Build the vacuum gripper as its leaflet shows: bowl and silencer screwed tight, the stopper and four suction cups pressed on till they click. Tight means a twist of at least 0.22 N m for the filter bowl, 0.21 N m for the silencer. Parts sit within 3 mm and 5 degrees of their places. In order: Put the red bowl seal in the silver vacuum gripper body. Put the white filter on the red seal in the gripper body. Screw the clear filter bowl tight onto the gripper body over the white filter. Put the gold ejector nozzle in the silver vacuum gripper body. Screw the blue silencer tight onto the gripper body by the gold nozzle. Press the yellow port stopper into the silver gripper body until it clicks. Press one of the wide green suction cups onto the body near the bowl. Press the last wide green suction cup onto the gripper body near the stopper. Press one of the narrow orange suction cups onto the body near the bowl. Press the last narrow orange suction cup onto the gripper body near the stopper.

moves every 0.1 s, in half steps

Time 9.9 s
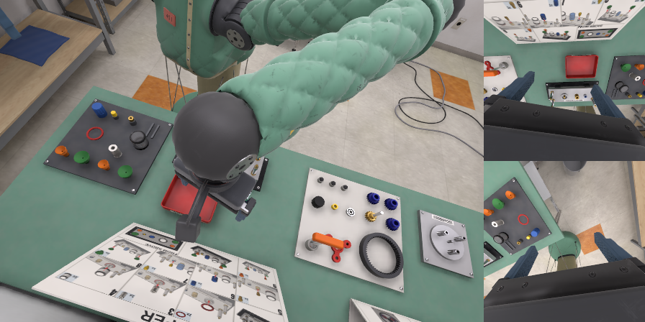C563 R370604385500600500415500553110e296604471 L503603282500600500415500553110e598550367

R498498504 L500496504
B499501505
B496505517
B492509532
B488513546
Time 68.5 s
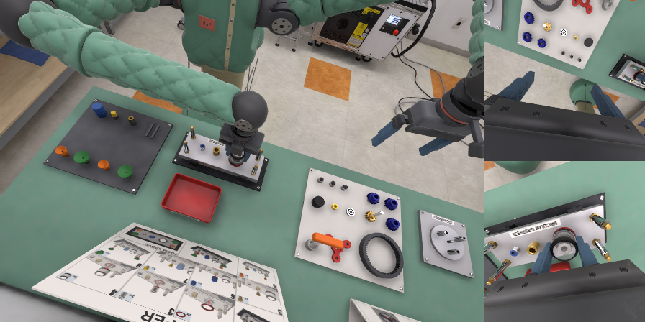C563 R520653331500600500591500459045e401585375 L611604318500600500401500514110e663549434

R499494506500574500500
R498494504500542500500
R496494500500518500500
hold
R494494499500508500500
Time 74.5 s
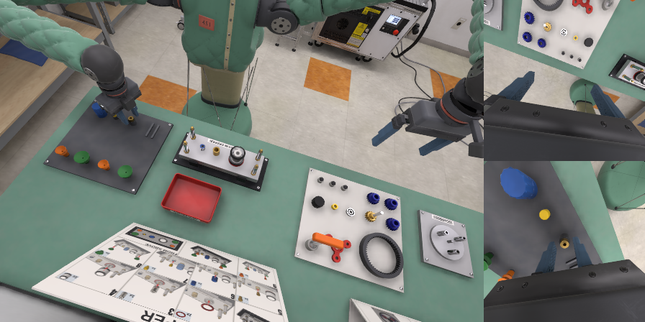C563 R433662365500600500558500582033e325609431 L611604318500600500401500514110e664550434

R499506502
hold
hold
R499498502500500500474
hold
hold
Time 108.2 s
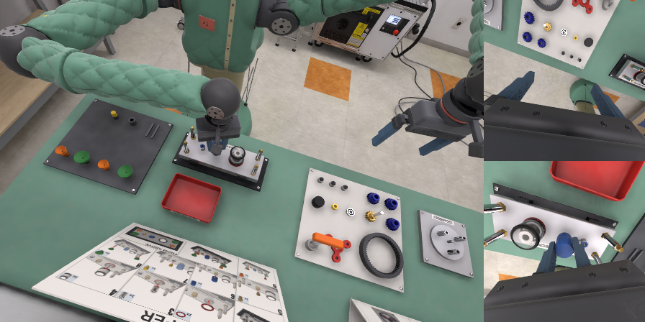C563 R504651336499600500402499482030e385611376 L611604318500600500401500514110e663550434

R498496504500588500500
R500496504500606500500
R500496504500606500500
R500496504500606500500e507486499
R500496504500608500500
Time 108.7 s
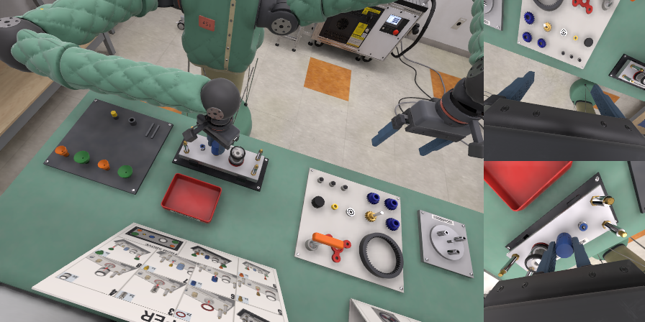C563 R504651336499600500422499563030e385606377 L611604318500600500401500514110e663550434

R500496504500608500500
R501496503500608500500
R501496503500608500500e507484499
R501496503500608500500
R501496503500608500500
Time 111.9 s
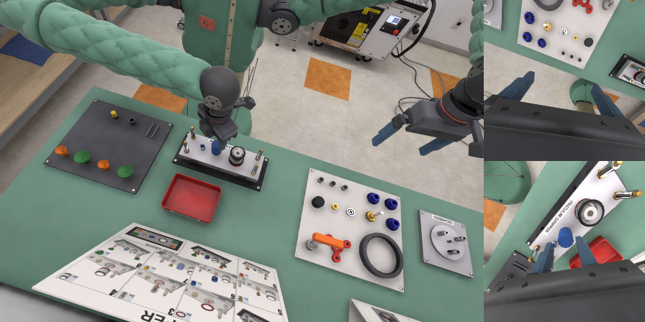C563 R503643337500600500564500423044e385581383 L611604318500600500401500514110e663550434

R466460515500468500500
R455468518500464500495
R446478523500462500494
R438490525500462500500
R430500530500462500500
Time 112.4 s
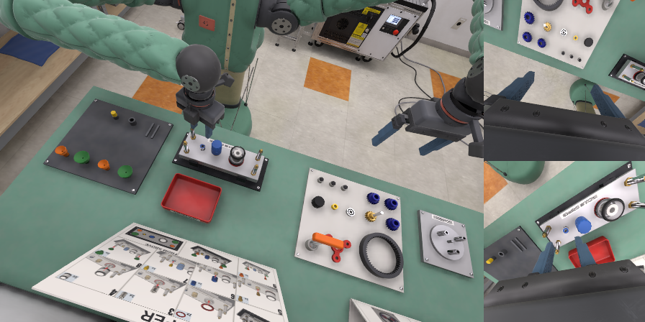C563 R493636341500600500583500445041e374582389 L611604318500600500401500514110e663550434

R422506531500462500500e437524534
R419510534500462500500
R421512535502464501500
R421512535502464501496
R422512531500462500500
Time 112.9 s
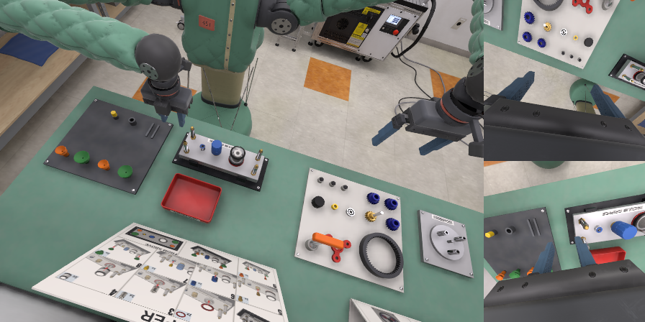C563 R470639350500600500598500480041e355589401 L611604318500600500401500514110e663550434

R420512532500462500495
R417512533500462500506e439530552
R421512535500462500500e445526553
R421512535502462501500e447528554
R419512534502462501500e448532557
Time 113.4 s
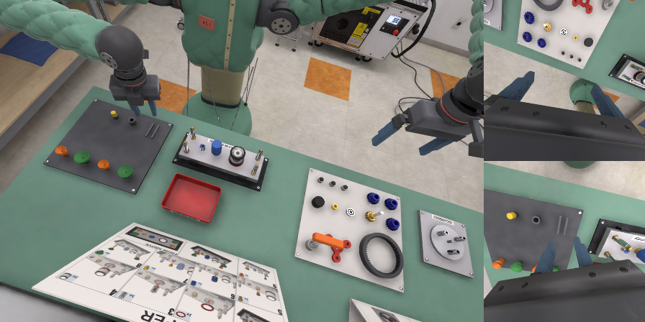C563 R449643358500600500599500516036e337596417 L611604318500600500401500514110e664550434

R420510532500464500500e448532561
R420512532500462500497e451530563
R424516532500462500500
R430520530500462500506
R438526525500464500500
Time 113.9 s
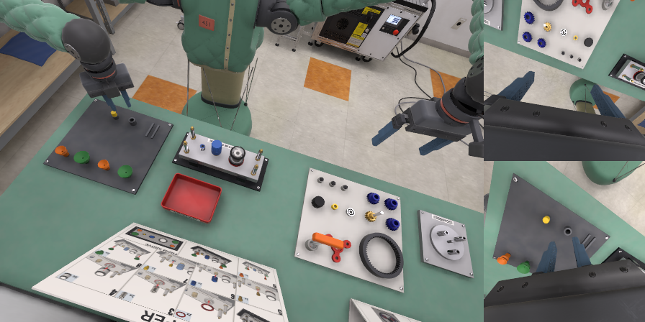C563 R429648366500600500587500549032e324604435 L611604318500600500401500514110e664550434

R447528521500466500500
R460530518500470500500
R469528514500474500500
R478524509499480502500
R488522507500486500500
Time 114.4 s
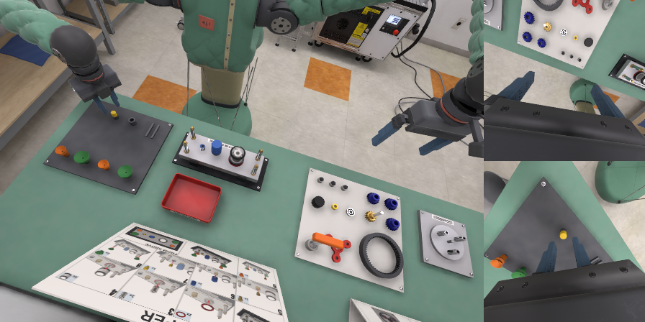C563 R419656369500600500571500570032e318610445 L611604318500600500401500514110e664550434

R494516504500490500500
R496510503500494500500
R499504502
hold
hold
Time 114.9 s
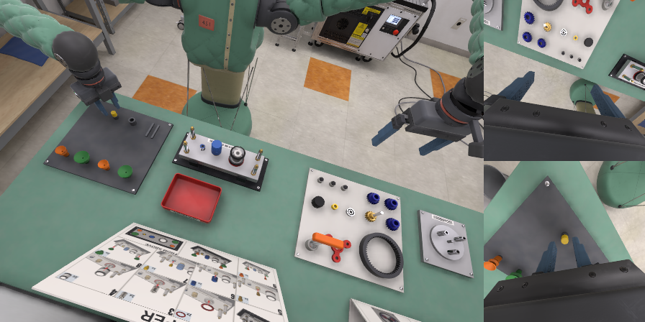C563 R418659369500600500568500574032e317612445 L611604318500600500401500514110e663550434

hold
R500510504
R500522504e504504493
R499524502
R499516502
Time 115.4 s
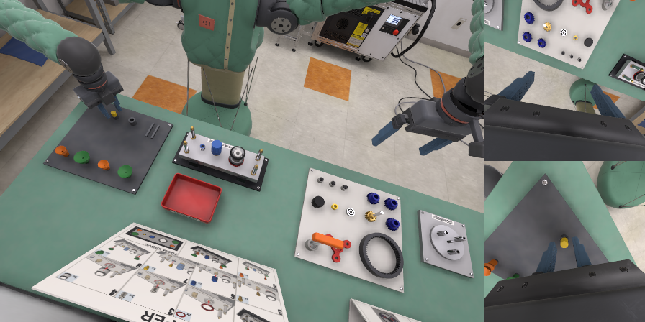C563 R418663370500600500568500574032e317612445 L611604318500600500401500514110e664550434

R499508502
R499500502
hold
R499498502500500500475
hold
hold
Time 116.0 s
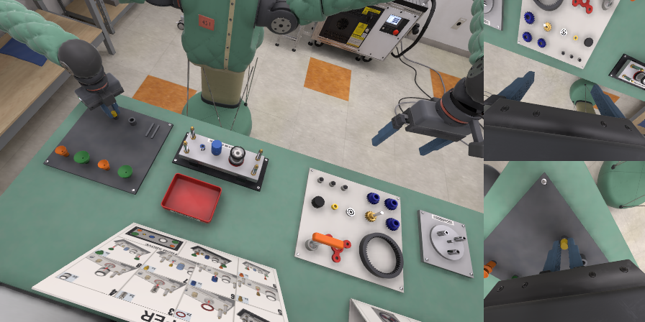C563 R418664370500600500568500574014e317613445 L611604318500600500401500514110e664550434

hold
hold
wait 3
R501480503500492500500
R501462503500482500500
R504454502500476500500
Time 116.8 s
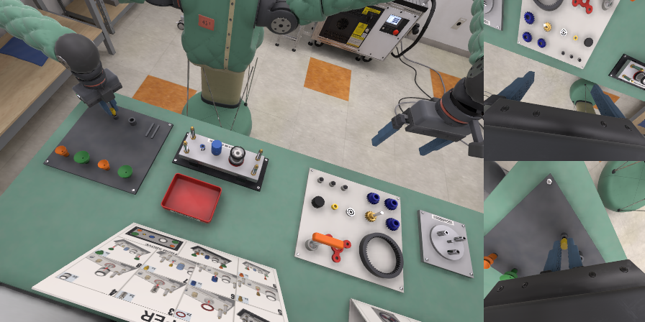C563 R418660370500600500563500578014e318612445 L611604318500600500401500514110e664550434

R507456499500474500500
R513454495500470500500
R522452491500468500500
R533454487500464500500e523476458
R541462485500462500500
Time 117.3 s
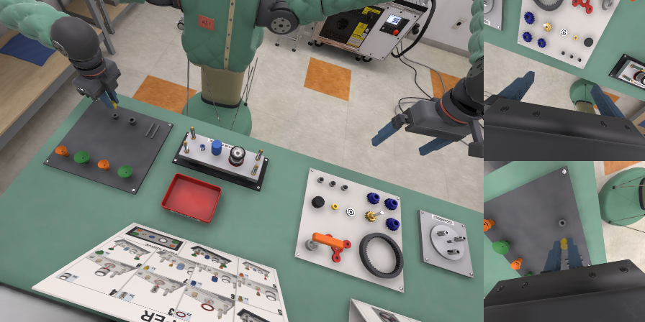C563 R424647367500600500535500594014e321607439 L611604318500600500401500514110e664550434

R551470483500462500500
R557476479500464500500
R561480476500464500500
R566484474501462498500e545488431
R566486474499462497500
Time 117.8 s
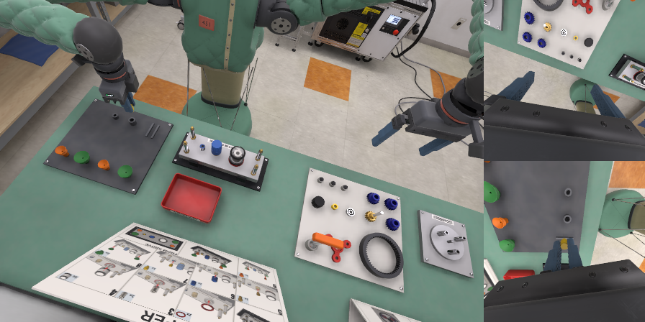C563 R441642360500600501501499600014e331603423 L611604318500600500401500514110e663550434

R568486475498462499500
R568486475498462499500
R566486474500462500500
R568486475500462500500e558492437
R569484474500462500500e562492437
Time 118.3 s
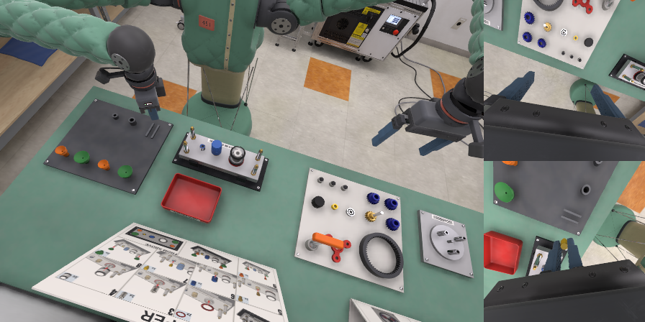C563 R460639353499600501466499594014e345600407 L611604318500600500401500514110e663550434

R566484474498464499500e560496442
R566486474498462499500e561500443
R569486474498462499500e566500443
R566488474500462500500e564502447
R565490476501462498500e562504450
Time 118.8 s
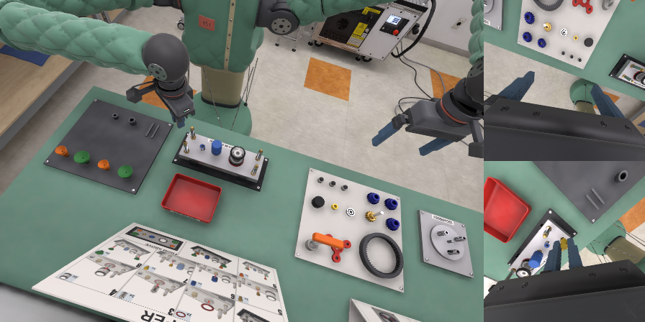C563 R478636345499600500435499576014e361598393 L611604318500600500401500514110e663550434

R560494478501464498500
R552502481498462499500
R546512484498462499500
R537522487498464499500
R527528491500466500500
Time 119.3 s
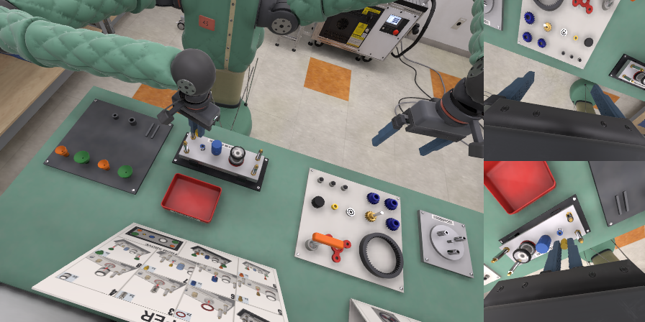C563 R491640341500600500413500550014e373601384 L611604318500600500401500514110e663550434

R518534495500470500500
R508532497500476500500
R504530500498478499500
R502526501498484499500
R499518502500490500500
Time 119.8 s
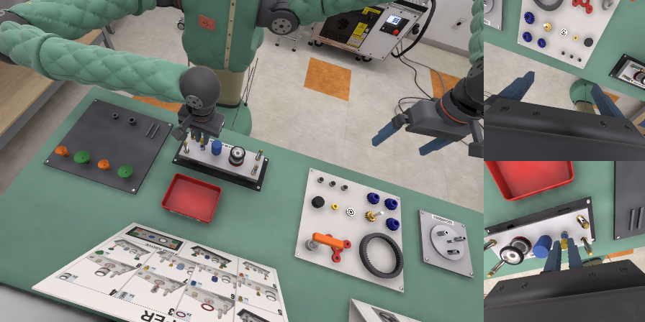C563 R493648339500600500405500532014e375607382 L611604318500600500401500514110e663550434

R498508504500494500500
R498502504
hold
R499498502
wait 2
R498500504
R496502503
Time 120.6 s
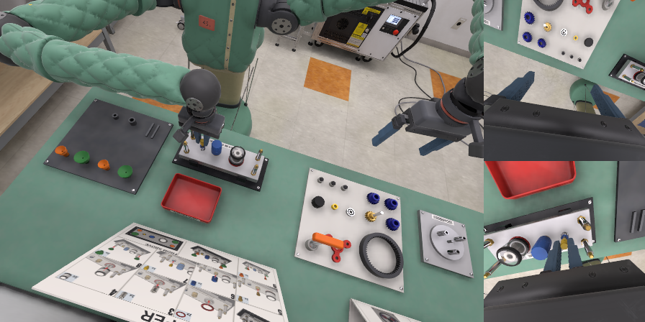C563 R493649340500600500405500530014e375608381 L611604318500600500401500514110e663550434

R497504501
R497504501
R498506504
R498506504
R499510502
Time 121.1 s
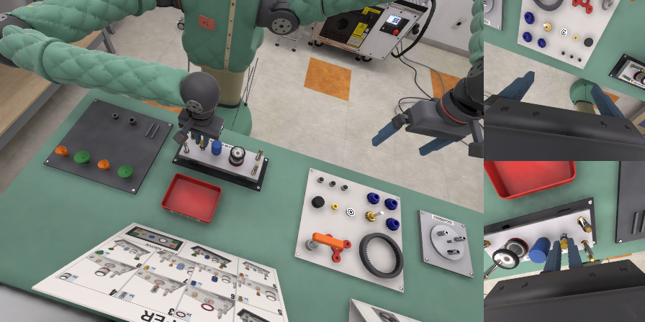C563 R493652340500600500405500530014e375609381 L611604318500600500401500514110e663550434

R499514502
R499516502
R499514502
R499510502
hold
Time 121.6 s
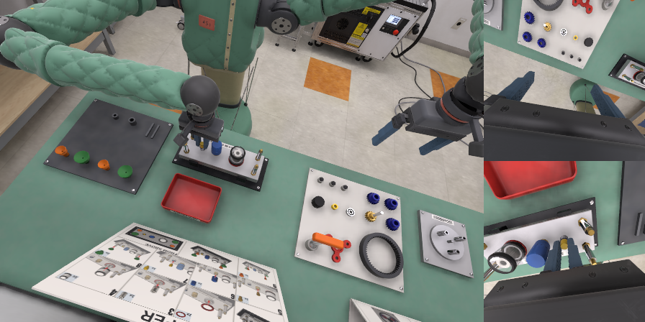C563 R493654340500600500405500530014e375611381 L611603318500600500401500514110e663549434

hold
hold
R499504502e504504497
R499498502e506500496
Re506500496
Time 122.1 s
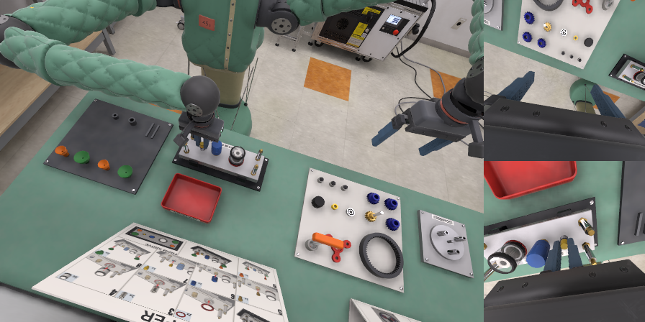C563 R493654340500600500405500530014e375610381 L611604318500600500401500514110e663550434

hold
hold
R499496502500498500514
R499496502500498500509
hold
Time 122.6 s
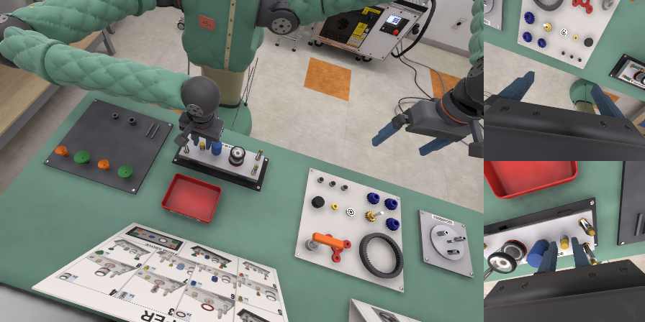C563 R493654339499600500404499529028e375609381 L611604318500600500401500514110e663550434

hold
hold
hold
hold
hold
R497476501
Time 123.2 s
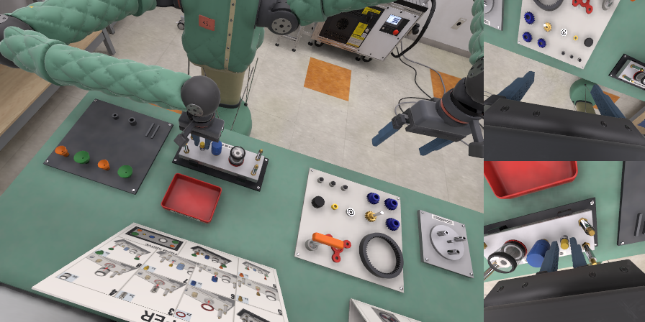C563 R493654340499600500404499529023e375609381 L611604318500600500401500514110e663549434

R495456502500500500504
R489448499
R480452495
R468454489
R458460486500500500505
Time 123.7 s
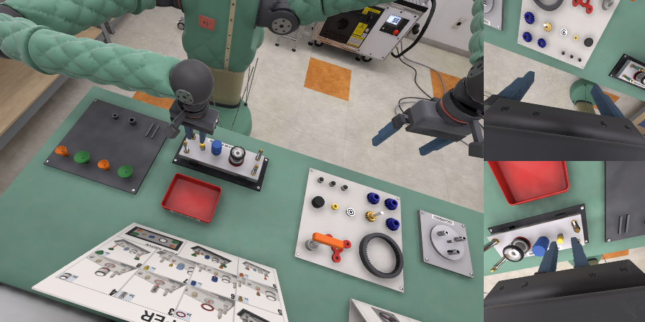C563 R488641337499600500404499529032e373604383 L611604318500600500401500514110e663549434

R444470482
R434480476500500500505
R421494470
R414506467500500500507e457514528
R408518466
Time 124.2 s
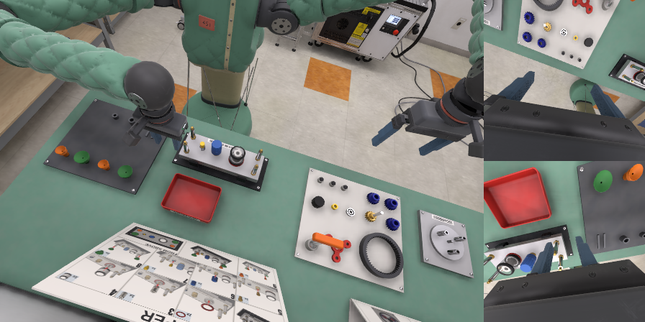C563 R469640329500600500404500529044e362605391 L611604318500600500401500514110e663550434

R408524466500500500505
R409530467
R415534469500500500504
R426536475
R435538477
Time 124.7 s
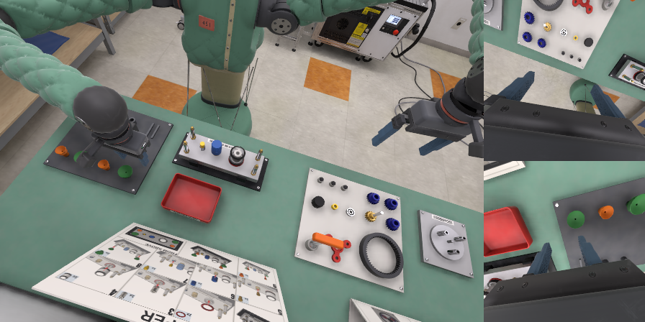C563 R447649321500600501404500529053e351611399 L611604318500600500401500514110e664550434

R449534482
R460530487498500499503e489516508
R473528491
R484526497
R491518500
